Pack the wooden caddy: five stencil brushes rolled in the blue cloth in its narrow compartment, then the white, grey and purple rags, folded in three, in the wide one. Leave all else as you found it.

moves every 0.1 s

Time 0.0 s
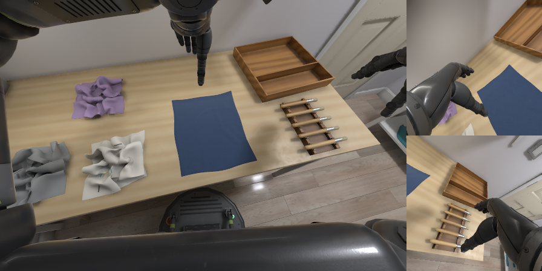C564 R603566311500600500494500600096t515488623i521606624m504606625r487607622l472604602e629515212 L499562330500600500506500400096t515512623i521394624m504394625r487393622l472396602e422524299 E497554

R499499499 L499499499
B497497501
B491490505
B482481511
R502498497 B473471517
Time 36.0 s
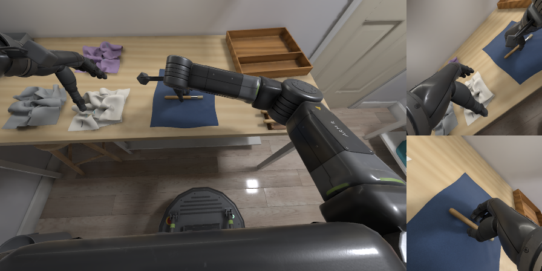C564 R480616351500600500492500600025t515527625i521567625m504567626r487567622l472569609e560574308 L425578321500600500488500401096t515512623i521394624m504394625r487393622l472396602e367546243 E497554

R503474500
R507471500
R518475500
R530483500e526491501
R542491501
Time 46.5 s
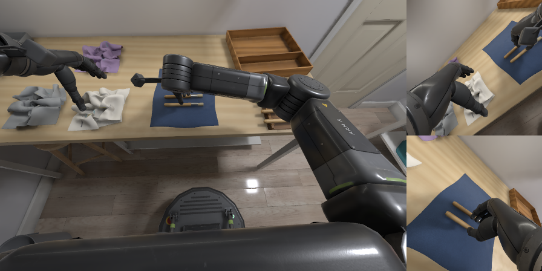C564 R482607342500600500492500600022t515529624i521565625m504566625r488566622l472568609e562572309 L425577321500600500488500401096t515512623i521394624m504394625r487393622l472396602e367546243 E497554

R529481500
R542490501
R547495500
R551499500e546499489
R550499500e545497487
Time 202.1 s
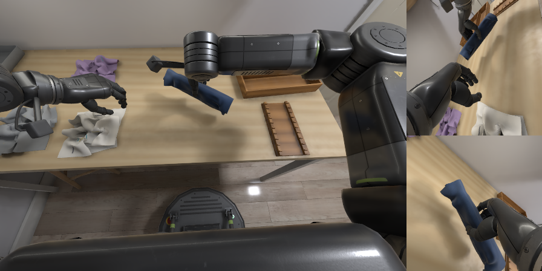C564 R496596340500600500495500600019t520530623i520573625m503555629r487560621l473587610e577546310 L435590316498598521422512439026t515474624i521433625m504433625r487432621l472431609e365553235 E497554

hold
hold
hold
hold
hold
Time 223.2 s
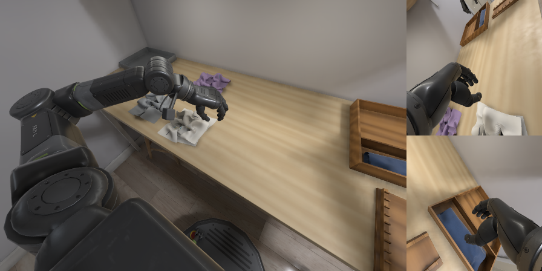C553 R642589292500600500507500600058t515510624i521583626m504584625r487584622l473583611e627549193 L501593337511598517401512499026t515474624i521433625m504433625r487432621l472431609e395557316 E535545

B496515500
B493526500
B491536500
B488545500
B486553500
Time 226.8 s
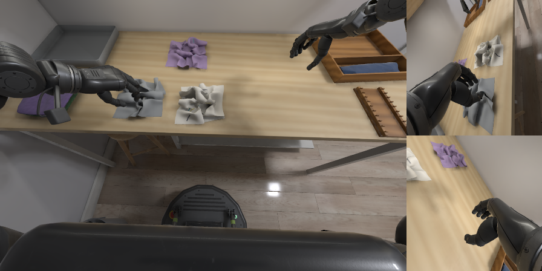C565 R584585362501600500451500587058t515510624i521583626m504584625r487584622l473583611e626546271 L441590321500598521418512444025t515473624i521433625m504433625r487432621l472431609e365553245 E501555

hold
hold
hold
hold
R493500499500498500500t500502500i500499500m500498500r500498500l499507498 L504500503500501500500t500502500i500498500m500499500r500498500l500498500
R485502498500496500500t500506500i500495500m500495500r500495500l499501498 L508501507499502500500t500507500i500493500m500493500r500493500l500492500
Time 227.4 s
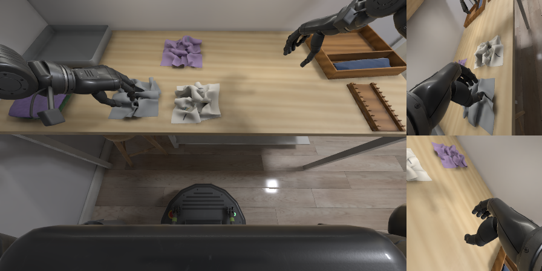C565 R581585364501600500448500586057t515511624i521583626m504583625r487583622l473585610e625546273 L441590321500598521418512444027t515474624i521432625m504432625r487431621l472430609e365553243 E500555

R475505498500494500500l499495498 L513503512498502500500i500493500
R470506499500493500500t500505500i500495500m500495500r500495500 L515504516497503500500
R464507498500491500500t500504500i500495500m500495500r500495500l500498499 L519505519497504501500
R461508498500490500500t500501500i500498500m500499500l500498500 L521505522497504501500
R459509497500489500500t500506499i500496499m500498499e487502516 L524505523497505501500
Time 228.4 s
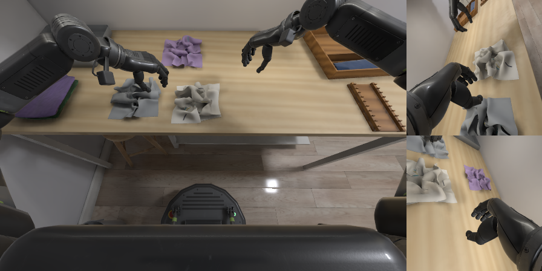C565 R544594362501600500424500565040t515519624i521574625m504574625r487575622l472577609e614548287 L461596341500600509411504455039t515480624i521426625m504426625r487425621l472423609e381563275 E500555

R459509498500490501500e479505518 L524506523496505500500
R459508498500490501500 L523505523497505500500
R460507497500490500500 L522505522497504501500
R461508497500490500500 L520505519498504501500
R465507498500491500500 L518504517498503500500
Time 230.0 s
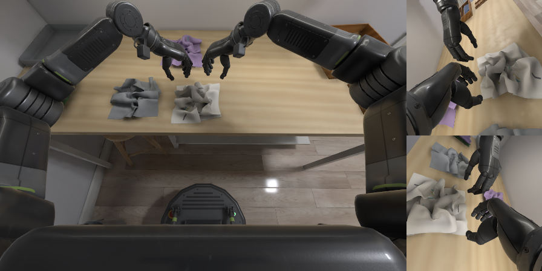C565 R513601361500600500409500542040t515519624i521574625m504574625r487575622l472577609e593553301 L478601358500600500406500465039t515480624i521426625m504426625r487425621l472423609e404566295 E500555

R499504499500498501500 L501505499500502500500
R498511499500496501500 L502511500500504500500
R497517500500494501500 L504517502500505499500
R497519500501494501500 L504518503500506499500e508507502
R497519500501493502500 L504520502500507499500e509507502
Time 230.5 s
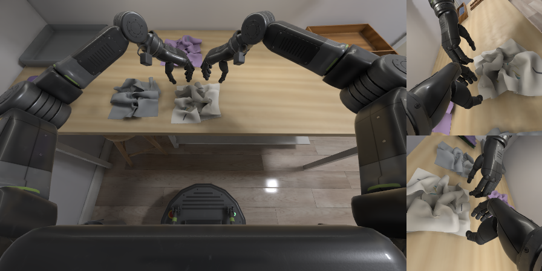C565 R512608361499600500406499535040t515519624i521574625m504574625r487575622l472577609e592557301 L479608359501600500404501472039t515480624i521426625m504426625r487425621l472423609e406569296 E500555

R497519499501494502500 L504520501500506499500
R498517500 L503519500500504499500
R499516499 L502516500
R500512499500499500500 L501511500
R500508499 L500508499
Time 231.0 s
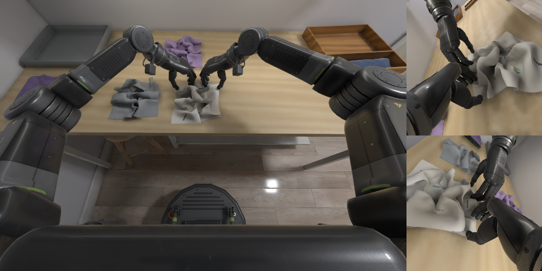C565 R511616361497600501405497530040t515519624i521574625m504574625r487575622l472577609e590563301 L480616360502600500403502477039t515480624i521426625m504426625r487425621l472423609e409573296 E500555

R500503500
hold
L500501499
Lt500501500
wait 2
Rt500504500i500495500m500495500r500495500l500495500 Lt500496500i500505500m500505500r500505500l500506500
hold
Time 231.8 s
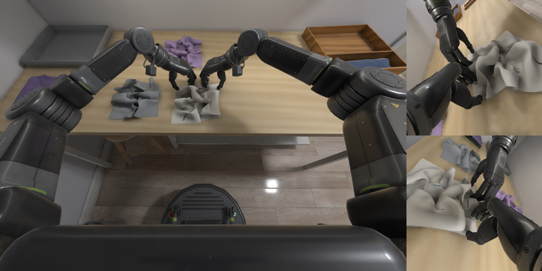C565 R511617362498600501405497530039t515519624i521573625m504573625r487574622l472576609e590563301 L480617360502600500403502477038t515480624i521427625m504427625r487426621l472424609e409573296 E500555

Rt500504500i500495500m500495500r500495500l500495500 Lt500496500i500505500r500505500l500506500
Rt500504500i500495500m500495500r500495500l500495500 Lt500496500i500505500m500505500r500505500l500505500
Ri500495500m500495500r500495500l500495500 Lt500496500i500505500r500505500l500505500
Rt500504500i500495500m500495500r500494500l500495500 Li500505500m500505500r500505500l500505500
Rt500504500i500495500m500495500r500494500l500495500 Lt500496500i500506500m500505500r500505500l500505500
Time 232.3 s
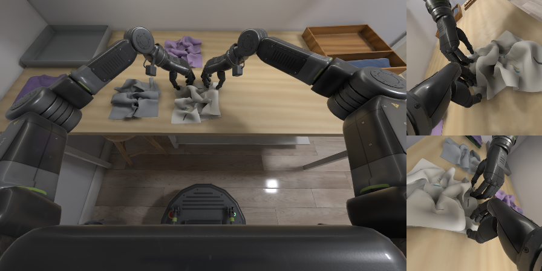C565 R511617362498600501405498530026t515524624i521565625m504565625r487565622l472567609e590563301 L480617360502600500403502477026t515476624i521435626m504434625r487435621l472434609e409573296 E500555

Rt500504500i500495500m500495500r500494500l500495500 Lt500495500i500506500m500505500r500505500l500505500
Rt500504500i500495500m500495500r500494500l500495500 Li500506500m500505500r500505500l500505500
Rt500505500i500494500m500495500r500494500l500495500 Lt501495500i500506500m500505500r500505500l501505500
Rt500505500i500494500m500495500r500494500l500495500 Lt501495500i500506500m500505500r500505500l501505500
Rt500505500i500494500m500495500r500494500l500495500 Lt500495500i500506500m500505500r500505500l500505500
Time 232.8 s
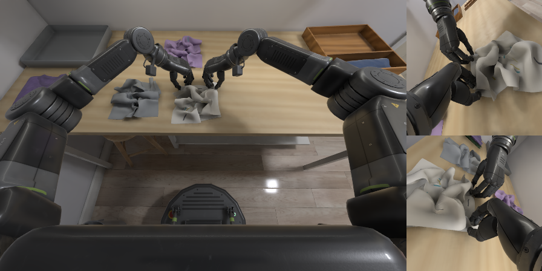C565 R511617362497600501405497530012t515530624i521556626m504557625r487556622l472559609e590563301 L480617360502600500403502477012t515470624i521443626m504442625r487443622l473442609e409573296 E500555

Rt500505500i500494500m500495500r500494500l501495500 Lt500495500i500507499m500505500r500505500l500505500
Rt500505500i500494499m500495500r500494500l501495500 Lt500494500i500507499m500506500r500505500l500505500
Rt500506500i500493498m500495500r500495499l500495500 Lt500493499i500507498m500506499r500505500l500505500
Rt500506500m500494500l500495500 Lt500497499m500506499r500505500l500505500
Rt500507500l500496500 Li499504499m500507499r500504500
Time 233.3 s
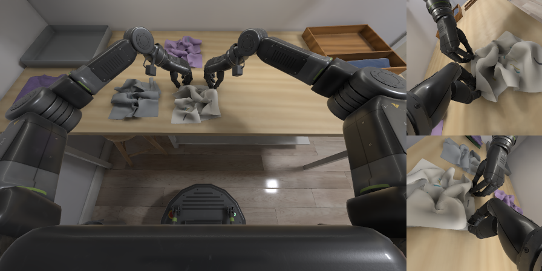C565 R511617362497600501405497530001t515534625i522550625m504551626r487548621l472552609e590563301 L480616360502600500403502477006t515468625i522448626m504448626r487451622l472450609e409573296 E500555

Rt501507498m501497498r500499500 Lt500492498i499504499m500502499
Rt501513496i499493497m501496497 Lt501487497i499506498
Rt501515495i499491497m501495497 Lt501483496i499508497m501501498
Rm500494498
hold
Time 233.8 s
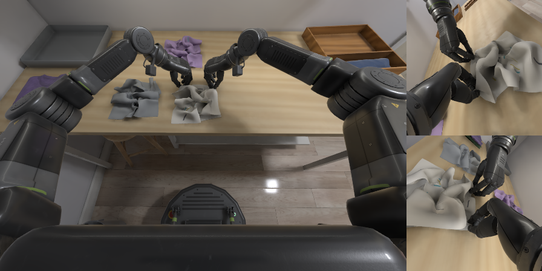C565 R511617362497600501405497530000t515535625i522550625m504550626r487547621l472549609e590563301 L480616360502600500403502477000t512464624i522448626m504449625r487453622l472451609e409573296 E500555

Ri498492497 Lm500503499
hold
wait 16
R501496499 L499497499
R501490499 L499493499
R501485499 L500488499
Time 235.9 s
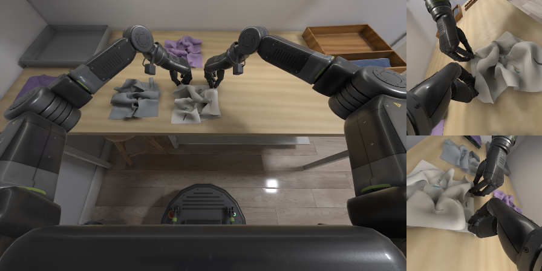C565 R511615361497600500405497530000t515534625i521549625m503549626r487547621l472549609e590563301 L480616360502600500403502477000t512461624i521450626m504449626r487453622l472451609e408573296 E500555

R501482498 L500484498i499507497
R503482498501501500500 L500483498501500500500
R505483498502501500500e507489499 L500483498502499500500
R507484497503502500500 L501484498503498500500
R508484497504502500500 L502484497503498500500
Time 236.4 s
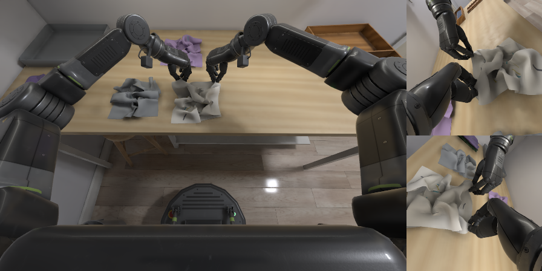C565 R513607360497600503405497532000t515534625i521549625m503549626r487547621l472549609e593558300 L480607359502600503403503476000t512461624i521449626m504449626r487453622l472451609e407570296 E500555

R509485496504502500500 L502484497504498500500
R509485496504501500500 L501485497504498500500e495491499
R509486496504501500500 L501485497504497500500
R509485496504502500500 L501485497504497500500
R509486496504502499500 L501485497504497501500
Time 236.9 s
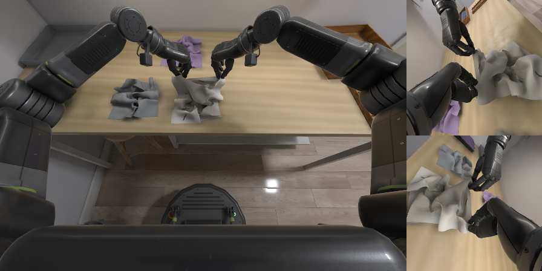C565 R517600360498599511406494534000t515534625i521549625m503549627r487547621l472549609e599555297 L481601359502600509404504472000t512461624i521449626m504449626r487453622l472451609e404566295 E500555

R509485496504502499500 L501485497504498501500
R510486496504502500500 L501485497504498500500
R510486496504502500500 L501486497504498500500
R510485497504502500500 L501484497505497500500
R510485497503501499500 L500484497505497501500
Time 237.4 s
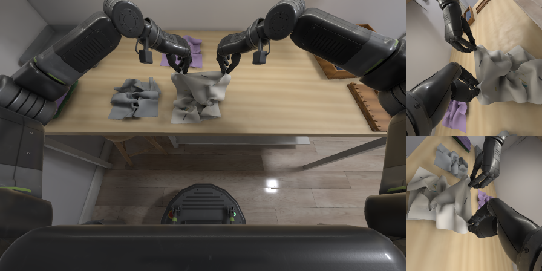C565 R521593359498598517407492537000t515535625i521549625m503550627r487547621l472549609e604551294 L482594358501599517405506468000t513461624i522446626m504448626r487453622l472451609e402564294 E500555

R510487497503502499500 L499486497504497501500
R509489497503502499500 L499488498503498501500
R507492498 L499492498502499500500
L498496499
hold
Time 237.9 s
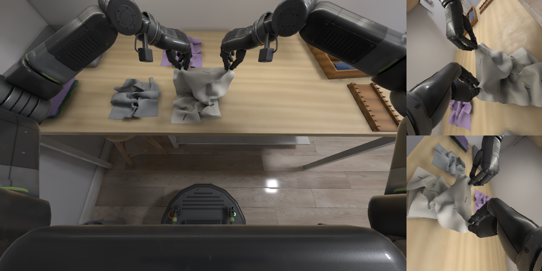C565 R524589358499598520408491538000t515536625i522551626m503550627r487547621l472549609e607550292 L483590357501598521406508467000t515460624i522444627m504449625r487453622l472451609e400562294 E500555

hold
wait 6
R504493498503500499500 L499493499502499501500
R505486497505501500500 L501486497505498500500
R506479496507502500500 L502479495507497500500
R506478495508503500500e509489492 L502477495508497500500
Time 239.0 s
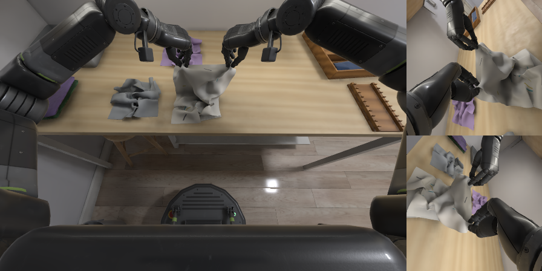C565 R525585357499597526408489538000t515536625i522551626m503550627r487547621l472549609e609548290 L484585357501597526407510465000t515460624i522444627m504449625r487453622l472451609e400561294 E500555

R505476495509502500500 L503476495508497500500
R506476495508502500500 L504477495508497500500
R506476495508502500500 L504476495508498500500
R506476495508502500500 L504476496508498500500
R506476496508502500500 L504476496508498500500e499489501
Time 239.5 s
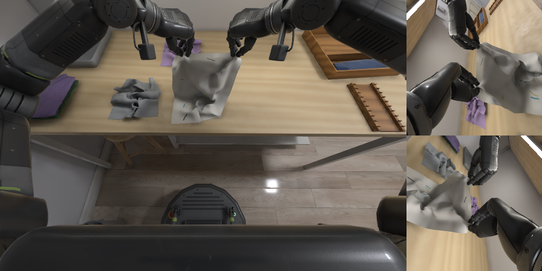C565 R526575356499593538410483539000t515536625i522551626m503550627r487547621l472549609e614544286 L486575356500593537408515463000t515460624i522445627m504449625r487453622l472451609e399557294 E500555

R506475496508501500500 L505476496508498499500
R507476496507501500500 L505476496507498499500
R507476496507501500500 L505476496507498499500
R507476496507501500500e505492493 L505476496507498500500
R507476497507501500500e506491492 L505476496507499500500
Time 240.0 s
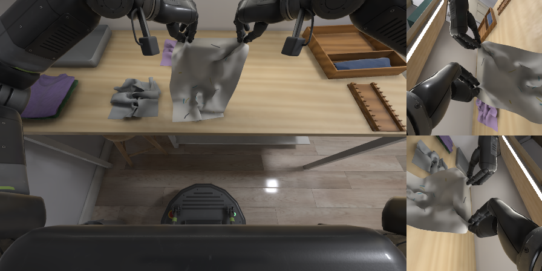C565 R529562354499587550410477538000t515536625i522551626m503550627r487547621l472549609e617541283 L489563354500587549410521462000t515460624i522445627m504449625r487453622l472451609e399552295 E500555

R507475497507501500500 L506475496507499500500
R508477497507501501500 L506476496508499499500
R507476496507501501500 L506476497508498499500
R507476496507501500500 L505476497507498499500
R507476497507501500500 L505476497507498500500
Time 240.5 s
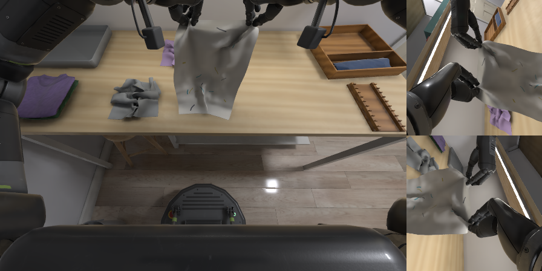C565 R532551353499580560411472536000t515536625i522550626m503550627r487547621l472549609e620538279 L492551353500580560411527463000t515460624i522445627m504449625r487453622l472451609e401548296 E500555

R507478497507501500500 L505477497507499500500
R506480497506501500500 L504480497506499500500
R505483497505501500500 L503483497505499499500
L501489498
R501495499
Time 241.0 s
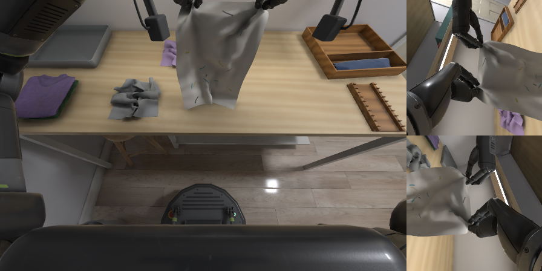C565 R535543353499575567412468534000t515536625i522550626m503550627r487547621l472549609e622537277 L495543353500575567412531465000t515460624i522445627m504449625r487453622l472451609e403545297 E500555

hold
hold
hold
hold
hold
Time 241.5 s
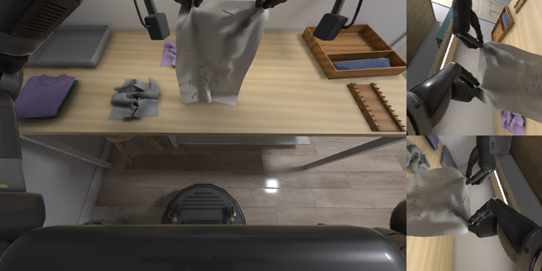C565 R535542353499575567412468534000t515536625i522550626m503550627r487547621l472549609e621537277 L495542353500575567412532465000t515460624i522445627m504449625r487453622l472451609e403545297 E500555

hold
hold
hold
hold
hold
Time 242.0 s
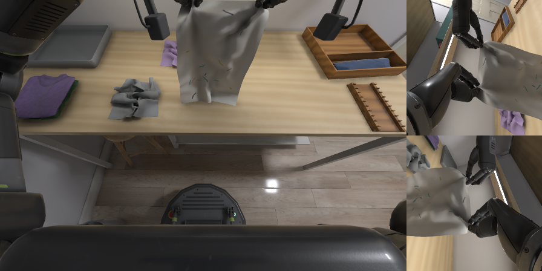C565 R535542353499575567412468534000t515536625i522550626m503550627r487547621l472549609e621537277 L495542353500575567412532465000t515460624i522445627m504449625r487453622l472451609e403545297 E500555

hold
hold
hold
hold
hold
hold
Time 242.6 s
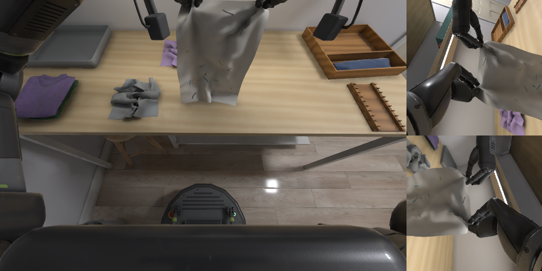C565 R535542353499575567412468534000t515536625i522550626m503550627r487547621l472549609e621537277 L495542353500575567412532465000t515460624i522445627m504449625r487453622l472451609e403545297 E500555

hold
hold
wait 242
R501495496502500500500 L499495495502499501500
R502490492503499500500 L500491490503498500500
R503486488505499500500 L501486485505498500500
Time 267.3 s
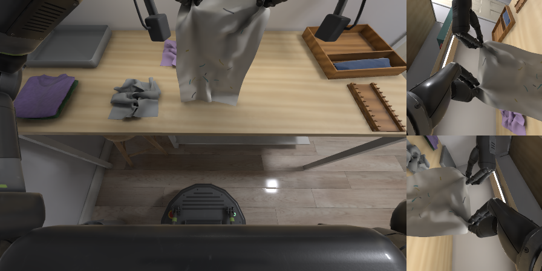C565 R535541351498573568412467533000t515536625i522550626m503550627r487547621l472549609e622537275 L495541351499573568412532465000t515460624i522445627m504449625r487453622l472451609e404544297 E500555

R503484486505499500500 L501484484505498500500
R502483486505499501500 L501483484505497500500
R502482486505499501500 L501483484505497500500e502487500
R503483486505499501500e506497490 L501484484506497500500
R503484486506499500500e505496490 L501484483506497500500
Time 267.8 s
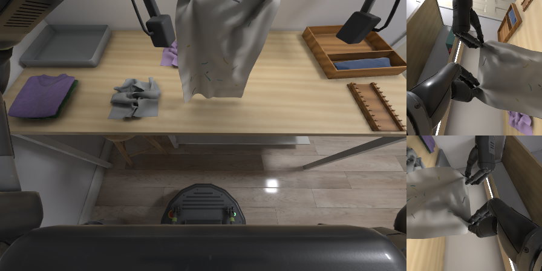C565 R536533345496567574412463529000t515536625i522550626m503550627r487547621l472549609e625536271 L496533344497567574414536464000t515460624i522445627m504450625r487453622l472451609e404539297 E500555

R502483486506499500500e506497490 L501483483505497500500
R502483486505499501500e506497490 L500483483505497500500
R503483486505499501500 L501483483505498500500
R503484487505499501500 L501485484505498500500
R502486489504499500500 L501486486504498500500
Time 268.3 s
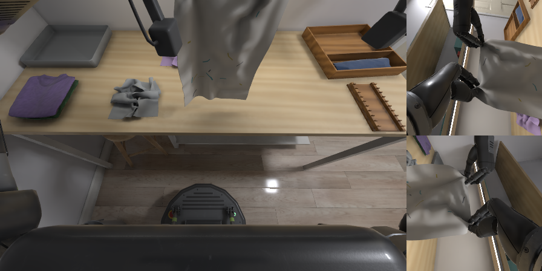C565 R537525339494560580412460523000t515536625i522550626m503550627r487547621l472549609e628535267 L497526337494560580415539464000t515460624i522445627m504450625r487453622l472451609e406534298 E500555

R501489491503499500500 L500489489504498500500
R501493494 L499492493
R500496497501500500500
hold
hold
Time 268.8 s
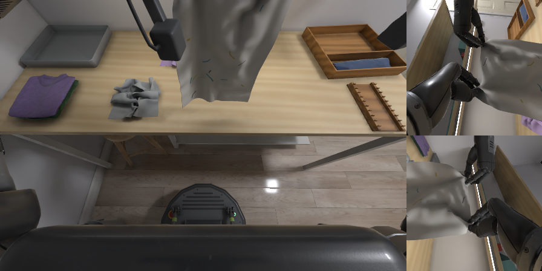C565 R537523337493557581411459521000t515536625i522550626m503550627r487547621l472549609e628534265 L497522334493557582416541464000t515460624i522445627m504450625r487453622l472451609e407531298 E500555

R500499500
hold
hold
hold
B500499500
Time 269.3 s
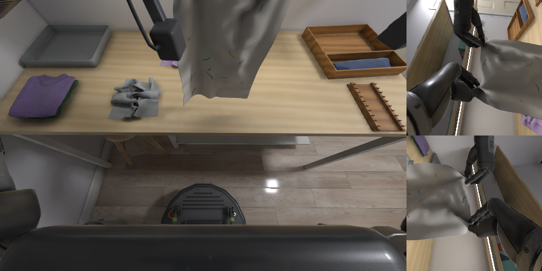C565 R537523337492557581411459521000t515536625i522550626m503550627r487547621l472549609e628534265 L497522334493557582416541464000t515460624i522445627m504450625r487453622l472451609e407531298 E500555

L499500499 B501496500
B502490500
B504483501
B505476501
B506470501
